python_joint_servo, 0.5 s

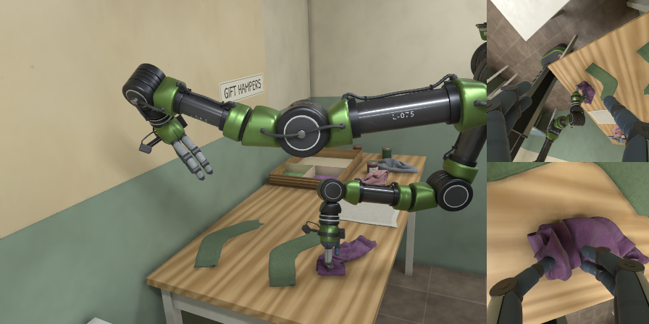R joints -27 12 88 20 -93 111, 497 -20 824, 4 -33 -94, 12 -94 33, 37, tips 0 -27 146, 12 26 147, -12 26 146. L joints 16 75 39 38 -109 150, 716 330 1217, -42 -21 -88, 76 -62 -21, 100, tips 0 59 145, 12 -58 147, -12 -58 147. Torso joints 653. Base. Camera 163 1040 1500, 49 -82 -29, -87 -49 -8
right.servo_j([-0.464, 0.218, 1.530, 0.343, -1.617, 1.942])
right.gripper.move(0.037)
right.move_thumb(0.000, -0.027, 0.146)
right.move_index(0.012, 0.026, 0.147)
right.move_middle(-0.012, 0.026, 0.146)
left.servo_j([0.288, 1.301, 0.678, 0.662, -1.896, 2.617])
left.gripper.move(0.100)
left.move_thumb(0.000, 0.059, 0.145)
left.move_index(0.012, -0.058, 0.147)
left.move_middle(-0.012, -0.058, 0.147)
torso.move(0.653)
base.move(0.000, 0.000, 0.000)

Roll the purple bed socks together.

right.servo_j([-0.432, 0.205, 1.571, 0.347, -1.655, 1.922])
right.move_index(0.012, 0.027, 0.147)
right.move_middle(-0.012, 0.027, 0.147)
